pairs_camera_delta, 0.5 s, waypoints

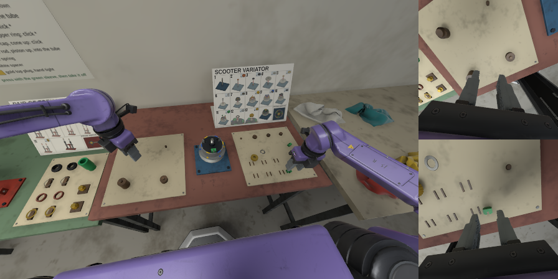R 355 114 604, 0 61 79, 100 -3 3, 33. L -269 50 500, 0 61 80, 87 40 -30, 34. Base. Head -9 53. Camera 604, 0 -61 -79

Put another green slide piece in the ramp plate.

R: position x=-2 y=+19 z=+28 rotation rx=+0.0 ry=+0.3 rz=+0.4 | L: position x=-1 y=+0 z=+0 rotation rx=-0.1 ry=-0.2 rz=+0.1 | base forward=-1 left=+0 turn_left=+0.1
